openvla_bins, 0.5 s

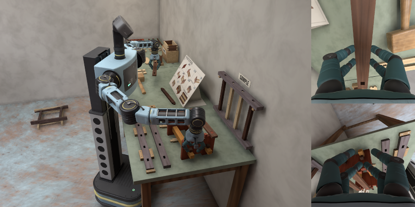R 183 216 1192, 1 71 70, -100 -2 3, 35, tips 18 -25 131, 19 25 131, -19 8 131, -19 -8 131. L -7 -328 2183, 0 84 54, -100 -1 3, 29, tips 19 22 130, 19 -23 131, -19 -23 130, -19 22 130. Base. Camera 1010, 0 -85 -53

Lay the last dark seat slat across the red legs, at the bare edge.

128 128 128 128 128 128 78 128 128 128 128 128 128 128 128 128 128 128 128 167 126 28 128 183 162 33 128 128 128 128 128 128 128 128 128 128 128 128 128 128 128
